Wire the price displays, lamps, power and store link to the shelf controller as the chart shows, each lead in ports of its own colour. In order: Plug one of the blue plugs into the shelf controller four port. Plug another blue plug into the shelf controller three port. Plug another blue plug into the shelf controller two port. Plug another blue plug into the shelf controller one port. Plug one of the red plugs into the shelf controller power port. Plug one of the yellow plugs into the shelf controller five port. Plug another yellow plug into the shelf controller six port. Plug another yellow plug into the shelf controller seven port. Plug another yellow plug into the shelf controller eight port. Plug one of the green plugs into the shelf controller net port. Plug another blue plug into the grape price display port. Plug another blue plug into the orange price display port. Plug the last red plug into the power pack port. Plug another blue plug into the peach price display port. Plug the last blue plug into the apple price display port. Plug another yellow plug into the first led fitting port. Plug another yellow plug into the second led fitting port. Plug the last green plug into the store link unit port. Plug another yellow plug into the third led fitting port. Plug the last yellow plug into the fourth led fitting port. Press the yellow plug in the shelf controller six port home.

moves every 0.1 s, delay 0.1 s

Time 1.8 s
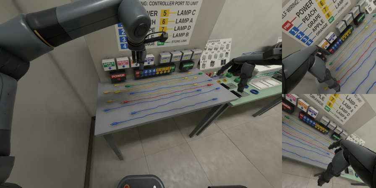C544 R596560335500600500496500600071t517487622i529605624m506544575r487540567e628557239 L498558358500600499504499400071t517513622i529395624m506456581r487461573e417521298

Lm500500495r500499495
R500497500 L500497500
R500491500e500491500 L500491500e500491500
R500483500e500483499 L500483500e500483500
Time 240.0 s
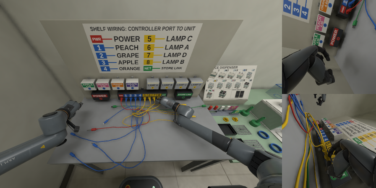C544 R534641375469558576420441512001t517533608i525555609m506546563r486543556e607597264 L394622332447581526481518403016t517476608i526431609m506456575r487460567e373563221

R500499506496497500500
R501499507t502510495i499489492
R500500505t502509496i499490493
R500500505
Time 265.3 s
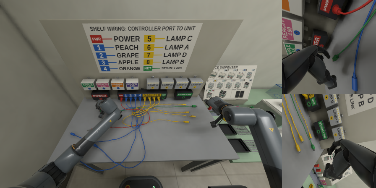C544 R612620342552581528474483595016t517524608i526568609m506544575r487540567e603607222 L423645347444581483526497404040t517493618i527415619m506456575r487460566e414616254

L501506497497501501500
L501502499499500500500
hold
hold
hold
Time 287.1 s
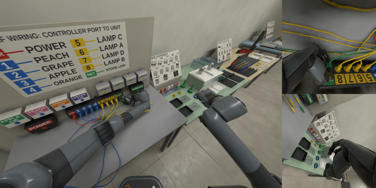C544 R590602339552581528474483595016t517524608i526568609m506544575r487540567e607604231 L457643378404503528490403476004t517469608i525443610m506455563r486457556e458598290

L494499507
L494499508
L493499510
L493499510
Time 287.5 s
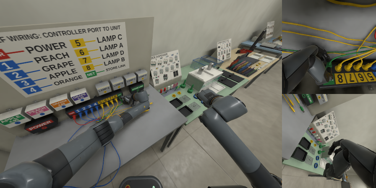C544 R590602339552581528474483595016t517524608i526568609m506544575r487540567e607604231 L456643380405503530490403477004t517469608i525443609m506455563r486457556e457598291

hold
hold
hold
hold
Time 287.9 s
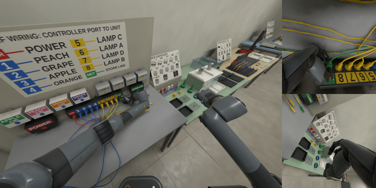C544 R590602339552581528474483595016t517524608i526568609m506544575r487540567e607604231 L456643381405503530490403477004t516469607i525443609m506455563r486457556e457597291

L496499506
L496498507
L495498508
L494498508501501500500
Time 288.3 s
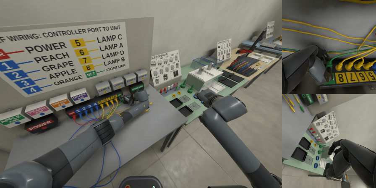C544 R590602339552581528474483595016t517524608i526568609m506544575r487540567e607604231 L456643381405503530490403477004t516469607i525443609m506455563r486457556e458597292

L494498508
hold
hold
hold
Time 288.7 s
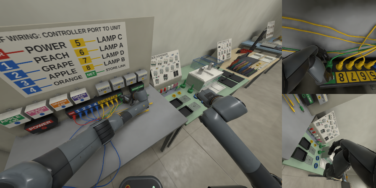C544 R590602339552581528474483595016t517524608i526568609m506544575r487540567e607604231 L455643381405503531490403477003t516469607i525443609m506455563r486457556e457597291

hold
L499499502
L501499501
L501499500
L502499498
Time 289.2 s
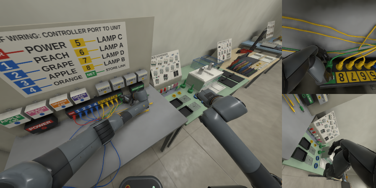C544 R590602339552581528474483595016t517524608i526568609m506544575r487540567e607604231 L455643381405503531490403477003t516469607i525443609m506455563r486457556e457597291

hold
Lt505480490i499519487
Lt505478488i498521485
hold
Lt505478488
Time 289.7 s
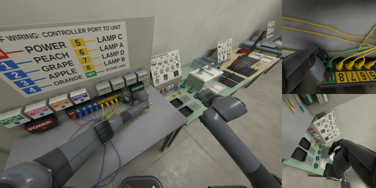C544 R590603339552581528474484595016t517524608i526568609m506544575r487540567e607604230 L456643381405503531490403476003t515468608i525442610m506455563r486457556e457597291

hold
hold
L501500500t505480489i499519486m500500501r500501501
Lt503489495i499509493m500501505r500502504
Lt502500499i500497498m500500506r500501505
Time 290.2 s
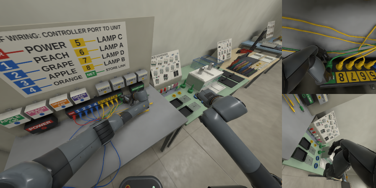C544 R590603339552581528474483595016t517524608i526568609m506544575r487540567e607604230 L456643381405502531490403476003t515468608i525442610m506455564r486458557e457597291

Lt502505500i501492499m500501508r500502507
L504500499t502506500i501491499m500500507r500501507
L508501498i501492500
L516501496t500501500i501493500m500500502e508494503
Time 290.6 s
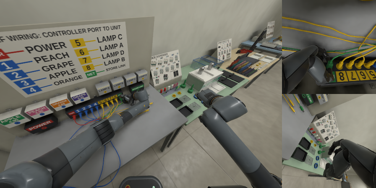C544 R590602339552581528474483595016t517524608i526568609m506544575r487540567e607604231 L457642381405502531490403476010t517473608i525437608m506456574r487460566e458597291

L522498494i501493501e508492504
L527490486e500497502
L529483477500500499500e492505499
L523477470504500494500i500502500
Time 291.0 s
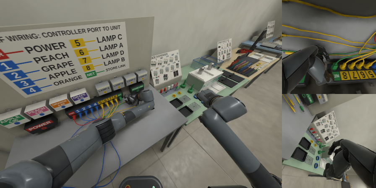C544 R590603339552581528474484595016t517524608i526568609m506544575r487540567e607604230 L465640378405502531490403476013t517473608i526431609m506456575r487460567e459595292

L514475466508499488500i500504500
L505475466511499483500
L500477468512499480500
L498478470513498479500
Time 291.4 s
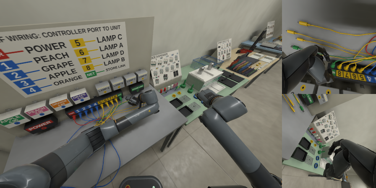C544 R590603339552581528474483595016t517524608i526568609m506544575r487540567e607604230 L473630365407515533473410466012t517473608i526434609m506456575r487460567e447603286

L497478472513498480500
L497483477510499484500
L498489485507499490500
L499495493504499495500
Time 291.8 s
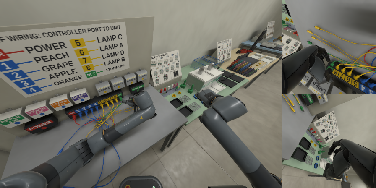C544 R590603339552581528474483595016t517524608i526568609m506544575r487540567e607604231 L472621352415537537448431450012t517473608i526434609m506456575r487460567e437612276

L500499498
hold
hold
hold
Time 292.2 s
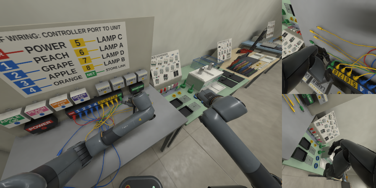C544 R590603339552581528474484595016t517524608i526568609m506544575r487540567e607604230 L472621351415538537447433448012t517473608i526434609m506456575r487460567e435613273

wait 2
B500500501
B500500507
B500500520
R499500500 L498500500 B500500536
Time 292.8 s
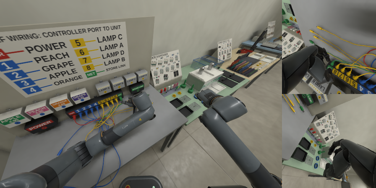C544 R590603339552581528474483595016t517524608i526568609m506544575r487540567e607604231 L472621351415538537447433448012t517473608i526434609m506456575r487460567e435613273

R498500501 B500500549
B500500559
R498499501 L498500500 B500500566
B500500571
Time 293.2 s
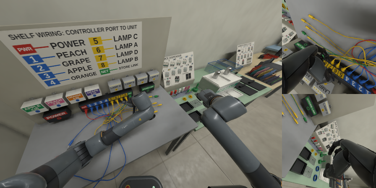C544 R590603339552581528474483595016t517524608i526568609m506544575r487540567e607604230 L472621351415538537447433448012t517473608i526434609m506456575r487460567e435613273

L500500500500499500500 B500500572
L500500500 B500500571
L500499500500500500500 B500500566
B500500559
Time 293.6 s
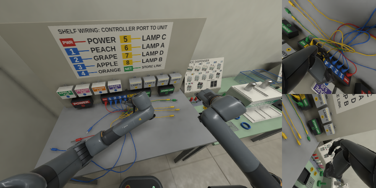C544 R589603339552581528474484595016t517524608i526568609m506544575r487540567e607604234 L472621351415538536447433448012t517473608i526434609m506456575r487460567e434613272

B500500549
R501500499 L501500499 B500500536
B500500522
B500500509
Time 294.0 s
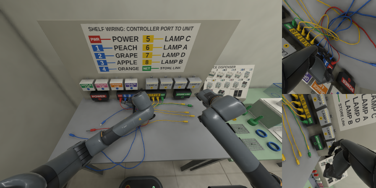C544 R590603339552581528474484595016t517524608i526568609m506544575r487540567e608604231 L472621351415538536447433448012t517473608i526434609m506456575r487460567e436613274

R502500499 L502500500
hold
hold
hold
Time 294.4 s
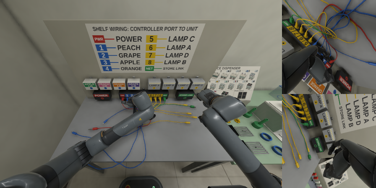C544 R590603339552581528474484595016t517524608i526568609m506544575r487540567e607604230 L472621351415538536447433448012t517473608i526434609m506456575r487460567e436613274

hold
L497501499502496498500t500503500i500497500
L493502497505492496500
L487503496509486494500
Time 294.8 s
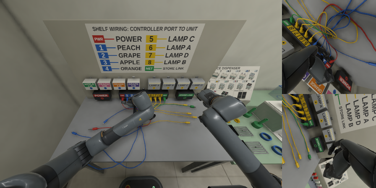C544 R590603339552581528474484595016t517524608i526568609m506544575r487540567e607604230 L472621351415538536447433447012t517473608i526434609m506456575r487460567e436613273

L482504494512481491500
L480504494514479490500
L480504494514479490500
L480505494513479490500
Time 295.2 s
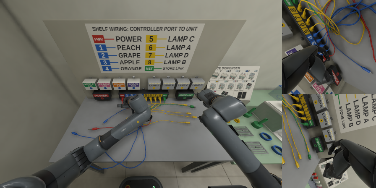C544 R590603339552581528474483595016t517524608i526568609m506544575r487540567e607604230 L465623348413545519459451423016t517476608i526431609m506456575r487460567e435616268

L480505493513479490500
L480504493514478490500
L479504493514478491500
L479504493513479491500
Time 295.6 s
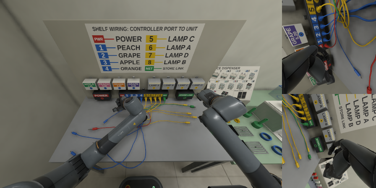C544 R590603339552581528474483595016t517524608i526568609m506544575r487540567e607604230 L456625344417556500482474405016t517476608i526431609m506456575r487460567e434619261

L479504493514479490500
L479504493514479490500
L479504493513479490500
L479504493513479490500
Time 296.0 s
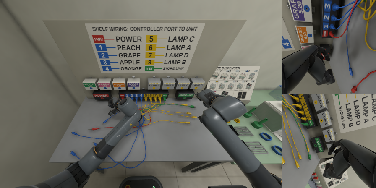C544 R590603339552581528474483595016t517524608i526568609m506544575r487540567e607604230 L448627341427567489509493401016t517476608i526431609m506456575r487460567e435622255

L479504492513479491500
L479503492513479491500e501503489
L480503493513480491500
L483503494510484493500
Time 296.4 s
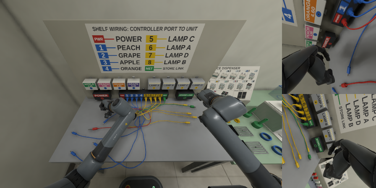C544 R590603339552581528474483595016t517524608i526568609m506544575r487540567e607604230 L438630337445582482545511411016t517476608i526431609m506456575r487460567e437623250

L489502496507490495500
L495501498503495498500
hold
hold
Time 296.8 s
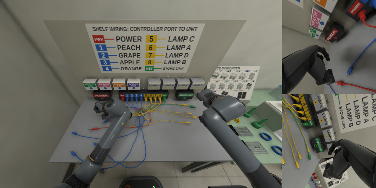C544 R590603339552581528474483595016t517524608i526568609m506544575r487540567e607604230 L433631335455588483560516422016t517476608i526431609m506456575r487460567e438624247

hold
hold
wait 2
L500507500499499503500
L501515500497498507500
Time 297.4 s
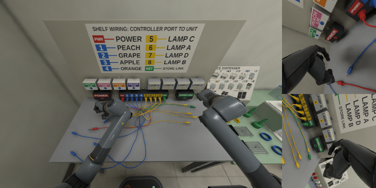C544 R590603339552581528474483595016t517524608i526568609m506544575r487540567e607604230 L433631335454587483560516422016t517476608i526431609m506456575r487460567e438624247

L502526500494497513500
L502535500492496517500
L502536500492497516500
L502532500494498513500
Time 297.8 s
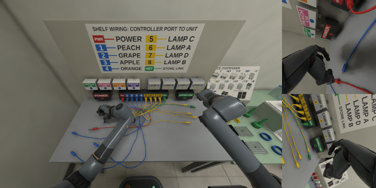C544 R590603339552581528474483595016t517524608i526568609m506544575r487540567e607604230 L433639334443578475561520423016t517476608i526431609m506456575r487460567e438624249

L501527499496498509500
L500520500498499504500
L500512500
L500507500
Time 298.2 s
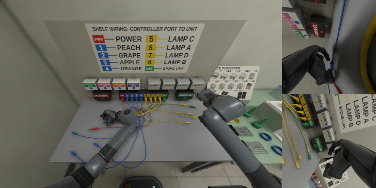C544 R590603339552581528474483595016t517524608i526568609m506544575r487540567e607604230 L433652334431564467559524423016t517476608i526431609m506456575r487460567e441623252

hold
L499504499
hold
Lt503502501
Lt504502502
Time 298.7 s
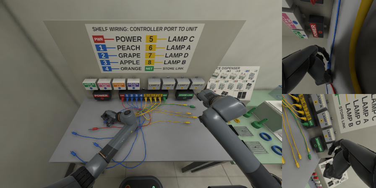C544 R590603339552581528474483595016t517524608i526568609m506544575r487540567e607604231 L434654334431564467559523423015t515475607i526431609m506456575r487460567e441623252

Lt504503502
Lt505503502
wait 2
Lt502497501i499505500
hold
Li500505500
L498503500t502497500i500505500
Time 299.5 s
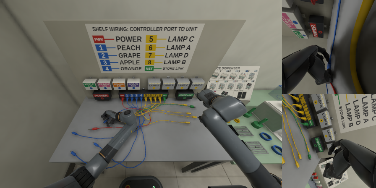C544 R590603339552581528474483595016t517524608i526568609m506544575r487540567e607604231 L434654334431565467559523423011t515473607i526435609m506456575r487460567e441623252

Li499505500
Lt502497500i499505500
Lt502497500i500505500
Li500505500
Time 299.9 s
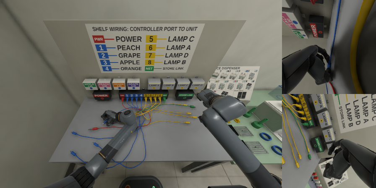C544 R590603339552581528474483595016t517524608i526568609m506544575r487540567e607604231 L434654334431564467559524423006t516470607i525440609m506456575r487460567e441623252

Lt501497500i499505500
Lt501498499i500503498
Lt502490495i499510494m500500497r500500497
Lt503483491i499516489
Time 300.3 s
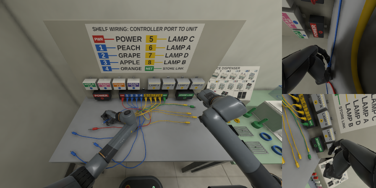C544 R590603339552581528474483595016t517524608i526568609m506544575r487540567e607604231 L434654334431564467559524423003t517468607i525443609m506456575r487460567e441623252

L500501499t504481490i499516489m500500497r500500497
L500497499t505480490i499518489m500500497r500500497
L500493499m500500497r500500497
L499490500t505484492i499515491m500500497r500500497
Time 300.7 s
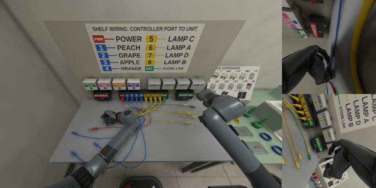C544 R590603339552581528474484595016t517524608i526568609m506544575r487540567e607604230 L434654334431564467559523423000t515467607i525444608m506456571r487459563e441623252

L499491500t504488494i499511493m500500497r500500497
Lt504491496i499508496m500500497
L500499500m500500497r500499497
Lm500500497
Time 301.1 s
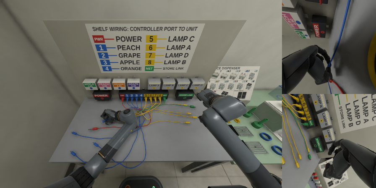C544 R590603339552581528474483595016t517524608i526568609m506544575r487540567e607604230 L433651334431564467559523423000t515467607i525444609m506456567r487459559e440623252

hold
Li499508495m500499498r500499499
hold
hold
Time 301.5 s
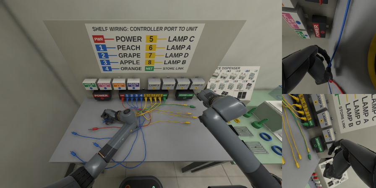C544 R590603339552581528474483595016t517524608i526568609m506544575r487540567e607604230 L433651334431564467559523423001t516467608i525444609m506456564r487458557e440623252

L500492500
L501483500e495499504
L501472500500501500500
L502465500499503501500
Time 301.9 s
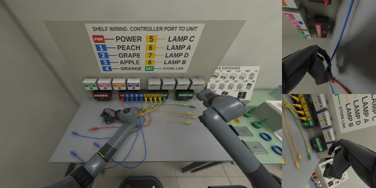C544 R590603339552581528474484595016t517524608i526568609m506544575r487540567e607604230 L434648334431564467559523423001t516467608i525444609m506455563r486458556e439623252

L507466502498507501500
L512471503498511501500
L517478505497517502500
L521485507496522503500
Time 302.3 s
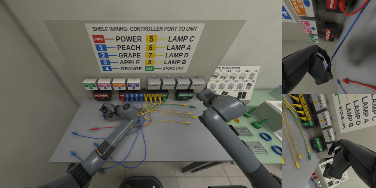C544 R590603339552581528474483595016t517524608i526568609m506544575r487540567e607604230 L436633335427563473550522417001t516467608i525444609m506455563r486458556e437622254

L523489507496525503500t503490495i499509495
L523490508496526503500t504488493i499511493
L523490508495526503500t504485492i499513492
L523490508495526503500t505483491i499514490e482496499
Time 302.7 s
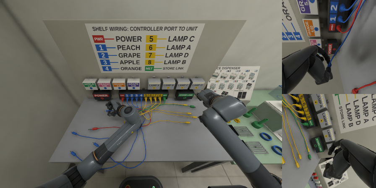C544 R590603339552581528474483595016t517524608i526568609m506544575r487540567e607604230 L446627340419559498516518403001t516467607i525444609m506455563r486458556e432622252

L523491508496527502500t505482490i499516489
L523491508496527502500t506480488i499518487
L523490508496526502500
L522489508495526502500
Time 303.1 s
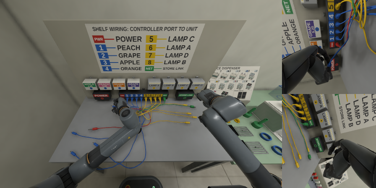C544 R590603339552581528474483595016t517524608i526568609m506544575r487540567e607604230 L456622345422557527475511404001t515467607i525444609m506455563r486458556e425621251

L522490509495527503500
L522490509496527503500
L521490509496526502500
L520489509495526502500e480486514
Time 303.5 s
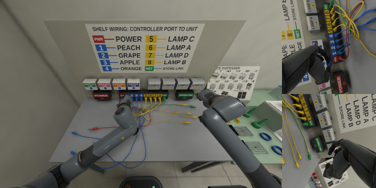C544 R590603339552581528474483595016t517524608i526568609m506544575r487540567e607604230 L467618350436556552438503421001t515467607i525444609m506455563r486458556e418617253

L520489510495527502500
L520490511495527502500
L519491512495525502500
L517492513496522502500
